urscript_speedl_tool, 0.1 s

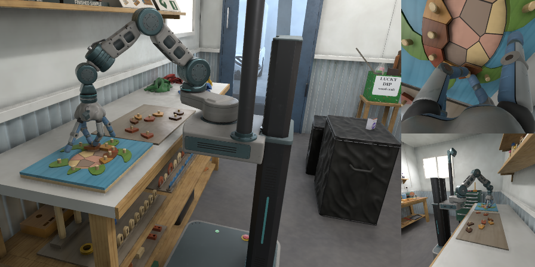R -401 459 1061, -1 100 0, -84 0 54, 5, tips 0 -12 155, 109 0 150, 0 13 156, -98 0 156. Base. Camera 1309, 1 36 93, 100 -3 0

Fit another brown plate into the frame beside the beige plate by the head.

speedl(in_tool([-0.002, 0.004, 0.020, 0.00, 0.00, 0.00]), a=5)
rq_move(255)
set_thumb([0.000, 0.000, 0.000])
set_index([0.000, 0.000, 0.000])
set_middle([0.000, 0.000, 0.000])
set_ring([0.000, 0.000, 0.000])
set_base([0.000, 0.000, 0.00])
